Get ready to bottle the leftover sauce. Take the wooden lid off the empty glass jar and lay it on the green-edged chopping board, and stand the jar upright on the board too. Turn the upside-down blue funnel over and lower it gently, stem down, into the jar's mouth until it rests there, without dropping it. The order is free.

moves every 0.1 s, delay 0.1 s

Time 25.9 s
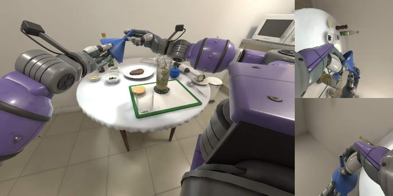C539 R482518368405493469471481594030t515525624i524569626m506569625r490541565e593531315 L466524351563475573552444436000t515460624i521447625m504447625r487443621e425549235

R521490506m500502500r500500501
R530486508t500495500i500505500m500505500
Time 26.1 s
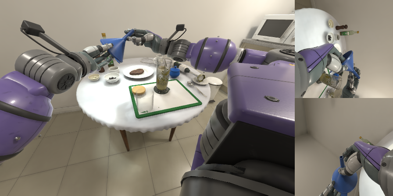C539 R484517368405493469471481594033t515523624i524571626m506571625r490540565e594530315 L466524351563475573552444436000t515460624i521447625m504447625r487443621e425549235

R534483510t500498500i500502500m500503500e510482484
R535480514t500493500i500507500m500507500e507483487
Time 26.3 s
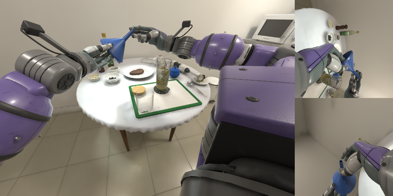C539 R489514370405493469471482594037t515521624i524573626m506573625r490540566e596526312 L466524351563475573552444436000t515460624i521447625m504447625r487443621e425549235

R532480517t500498500i500502500m500502500e503483492
R524484515t500493500i500506500m500506500e500482495 L501501499501501503500e497495498
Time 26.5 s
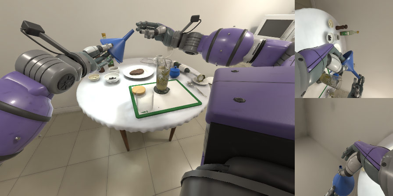C539 R496511372405493469471482594042t515519624i524575626m506576625r490540566e597523309 L466524351563475573552444436000t515460624i521447625m504447625r487443621e425550235

R514489510t500493500i500507500m500507500e498485498 L503501498501501507500e494489497
R506494505e498491499 L505502496502502513500e492484496
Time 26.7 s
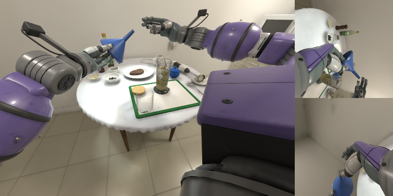C539 R502507376405493469471482594047t515516624i524578626m506578626r490540566e597519308 L466524351564475573553445435000t515460624i521447625m504447625r487443621e425549235

L507502496503503517500e494486496
R501500500 L508503495503504520500
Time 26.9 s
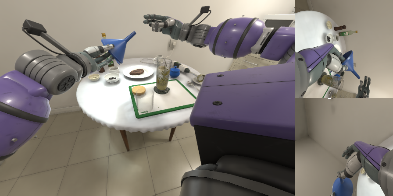C539 R504506377405493469471482594058t515511624i524583626m506584625r490540566e597516308 L467524350566479572556450434000t515460624i521447625m504447625r487443621e423546234

Rt500499500 L509503495503504521500t499487495r501500500
L510503494503504522500
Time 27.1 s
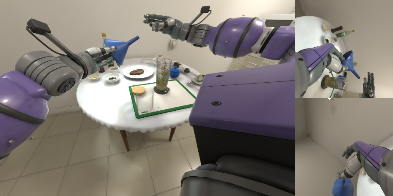C539 R504506377405493469471482594059t515510624i524584626m506584625r490540566e597517308 L469526349570487570561459432000t515460624i521447625m504447625r487443621e422544233

L511503494503504522500
L510503494503504522500
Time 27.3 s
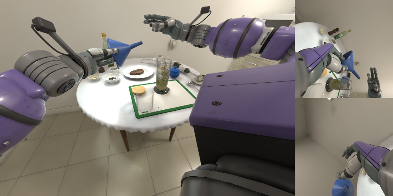C539 R504506377405493469471482594060t515509624i524584626m506584625r490540566e597517308 L471527348573497568564471429000t515460624i521447625m504447625r488443621e421541233

L510503494503505522500e497478498
L510503495503505522500e497477497
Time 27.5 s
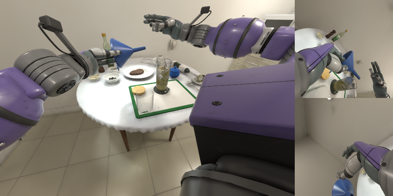C539 R504506377405493469471482594060t515509624i524584626m506584625r490540566e597517308 L473528347575507566566482427000t515460624i521447625m504447625r488443621e421538232

L510503495503504522500e500479500
L511503494503504522500e500481499
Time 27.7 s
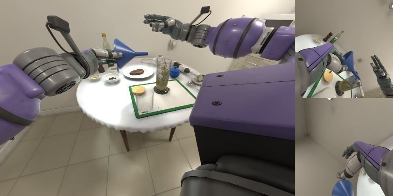C539 R504506377405493469471481594060t515509624i524584626m506584625r490540566e597517307 L475529346575517563565495424000t515460624i521447625m504447625r488443621e420533232

L511503494503504522500e501480499
L511503494503504521500e502480500
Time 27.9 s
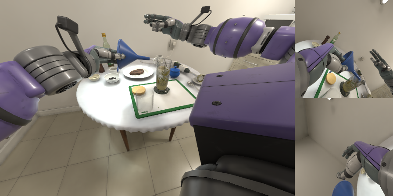C539 R504506377405493469471481594060t515509624i524584626m506584625r490540566e597517307 L477530344574527562563507422000t515460624i521447625m504447625r488443621e420529232

L512503494503504521500e503479500
L512504494503504522500
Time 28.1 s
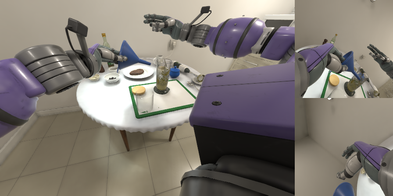C539 R504506377405493469471481594060t515509624i524584626m506584625r490540566e597517307 L479531343570537561559518421000t515460624i521447625m504447625r488443621e421525232

L512503494503504522500
L512504494503504522500
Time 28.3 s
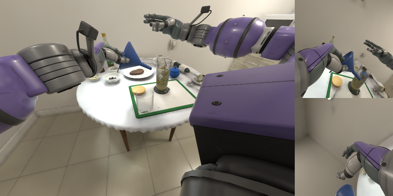C539 R504506377405493469471481594060t515509624i524584626m506584625r490540566e597516307 L482532342566546560553528420000t515460624i521447625m504447625r488443621e421521232

L512503495503504522500
L512503494503505522500
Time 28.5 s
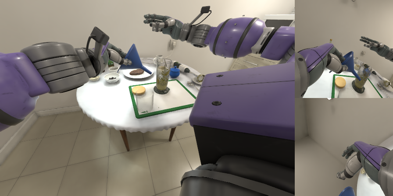C539 R504506377405493469471481594060t515509624i524584626m506584625r490540566e597517307 L484533341559555559546538420000t515460624i521447625m504447625r488443621e422517232

L512504494503505522500
L512504494503504521500e506491503
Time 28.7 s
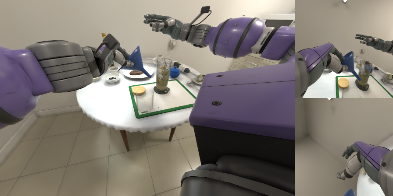C539 R504506377405493469471481594060t515509624i524584626m506584625r490540566e597517307 L486534339552562559536546419000t515460624i521447625m504447625r488443621e424513232

L513504494503504522500e505494503
L512504494503504521500e506496505
